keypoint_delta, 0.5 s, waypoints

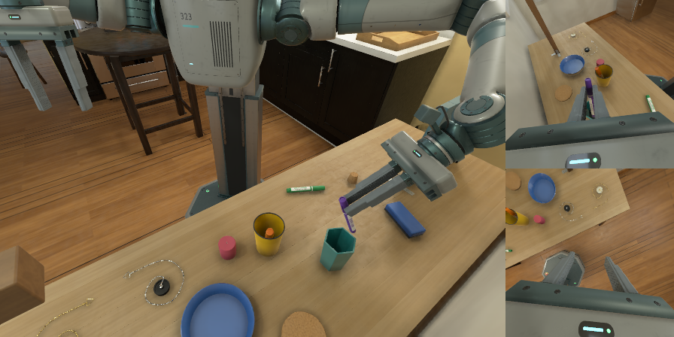R -386 239 461, -1 99 -14, -100 -1 0, 75. L 196 394 320, -72 69 -13, -17 0 99, 14. Camera 622, 0 67 74, 100 0 0

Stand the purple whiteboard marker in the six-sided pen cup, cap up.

R500500501500499499500499500 L498553497497492480493493509
